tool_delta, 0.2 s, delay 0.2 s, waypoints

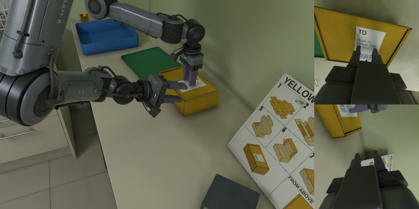R 70 489 666, 86 34 39, 31 -94 14, 40. L 126 564 856, 1 100 0, 40 0 -91, 36. Base. Camera 1461, -1 63 78, 100 1 0

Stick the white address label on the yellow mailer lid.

R501499500500499500500 L473498498500500500500 B500499500
